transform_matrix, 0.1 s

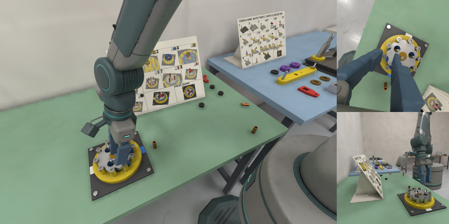R 472 338 107, 7 28 -96, 99 -15 3, 26. Camera 174 368 499, 57 -45 -69, -65 -76 -4
matrix: 0.131 0.989 0.070 0.472 0.949 -0.145 0.281 0.338 0.288 0.029 -0.957 0.107; gripper: 0.026

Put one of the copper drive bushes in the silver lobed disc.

matrix: 0.026 0.999 0.020 0.476 0.986 -0.029 0.161 0.285 0.162 0.016 -0.987 0.097
